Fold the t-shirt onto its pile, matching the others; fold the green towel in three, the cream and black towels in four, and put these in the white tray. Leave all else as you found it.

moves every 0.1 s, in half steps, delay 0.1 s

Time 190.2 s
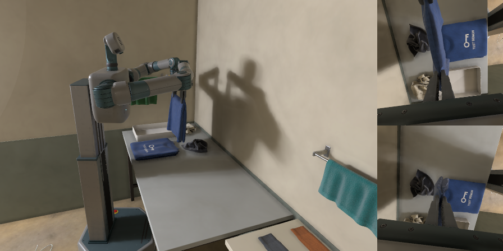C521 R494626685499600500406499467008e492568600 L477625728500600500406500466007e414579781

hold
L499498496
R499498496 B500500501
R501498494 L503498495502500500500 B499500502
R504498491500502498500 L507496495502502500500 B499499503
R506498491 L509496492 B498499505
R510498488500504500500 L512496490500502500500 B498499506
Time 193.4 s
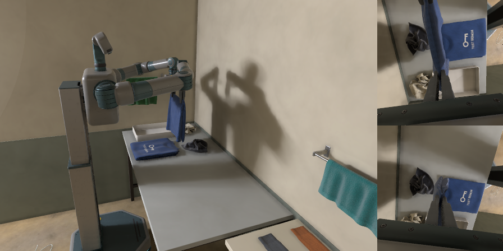C521 R492626686499600499406499465008e494569601 L474625729500600500407500464007e399577765

R553498457500514498500 L573498466500514500500 B492495525
R553498457500514498500 L573498466500514498500 B491494525
R551498458500512500500 L573496466500514498500 B491494525
R553496455500512500500 L574496463502512498500 B492494525
R553496455500512500500 L574496463502512500500 B492494524
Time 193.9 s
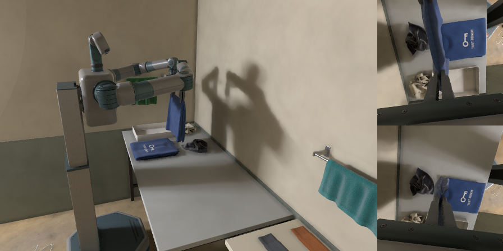C521 R492626686500600499406500465008e495569602 L474626730500600499406500465007e396577758

R555498457500514500500 L575498465502512500500e576488459 B492494524
R555498457500514500500 L573498466500512500500e572490460 B492495524
R553498457500512500500 L571496466500512498500 B492495524
R549496458500512500500 L569496466500512498500 B492495524
R549498458500512500500 L569496466502512498500 B492494524
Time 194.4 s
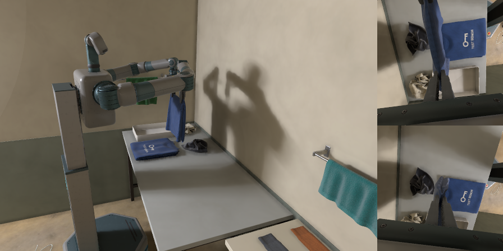C521 R492626687499600499406499465008e496569602 L474626730500600499407500464007e393575749

R549498458500512500500 L571496466502512500500 B492494523
R551498458500512500500 L571496466502512500500 B492495522
R549498460500512498500 L569496466502512500500 B493495522
R548498462500512498500 L563496470500512498500 B493495521
R544498465500510500500 L562498472500512498500 B493495521
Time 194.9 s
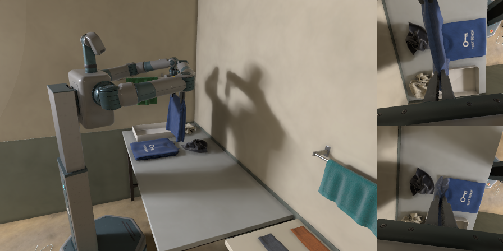C521 R492626686500600499406500465008e497570602 L475625730500600500407500464007e391574738

R544496463500510500500 L560498472500510498500 B493496520
R540496464500510500500 L558496471502510500500 B494496519
R540498466500510500500 L556496473502510500500 B494496518
R541498468500510500500 L554498473502510500500 B494496518
R539498468500510500500 L550498476502508500500 B494496517
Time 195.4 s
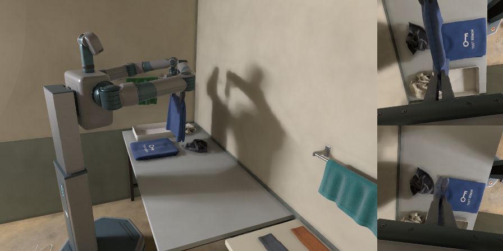C521 R492626687499600500406499465008e498570602 L475625730500600500406500465007e390573731

R535498471500508498500 L548498476500508500500 B495496516
R531498472500508498500 L545496477500508498500 B495496515
R532498474500508500500 L543498480500508498500 B495497514
R528498476500508500500 L539498480502506498500 B495497513
R526496479500506500500 L535496481502506500500 B496498512
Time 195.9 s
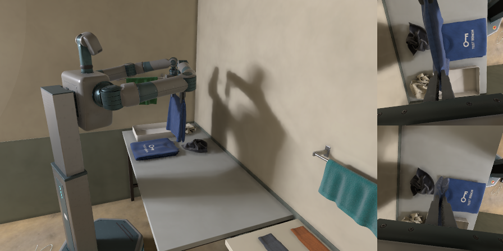C521 R493626686500600500406500466008e499570602 L475626729501600499406500465007e391573721

R523498479500506500500 L532496484502506500500e544490463 B496498511
R521498482 L530498484 B497498509
R519498482500504500500 L524498487500504500500 B497498508
R517498484500504500500 L522498488500504500500 B498498508
R514498487 L519498490 B498498507
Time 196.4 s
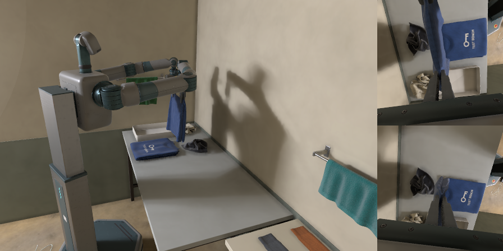C521 R493626686499600500406499465008e500570602 L476626729500600500406500465007e392571716

R510498490500504498500 L515496491 B498499505
R508498490 L511498494502502500500 B498499504
L505496495 B499499503
R503496493 L503496495
R501498496500500500500
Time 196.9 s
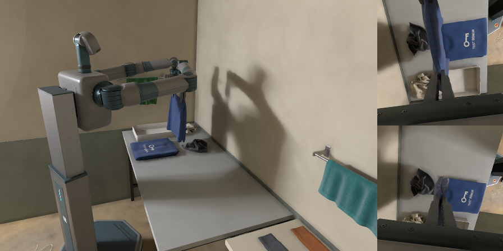C521 R494626686500600500406500466008e500570602 L476625729500600500406500465007e393571712

hold
hold
hold
hold
hold
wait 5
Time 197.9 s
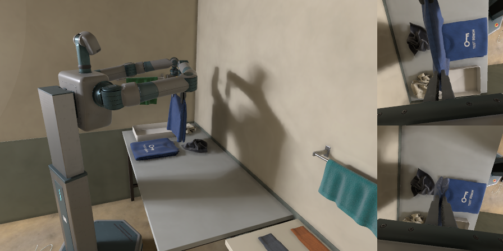C521 R494626686500600500406500466008e501570601 L477625729500600500406500465007e393571711

R500498500502500498500 L500498500502500498500
R505498503501500496500 L504500501
R509500504501500496500 L507500505501500496500
R511500506501500494500 L511500504503500493500
R514500508503498493500 L514500508502500491500
R516500509504498491500 L516502507502498491500
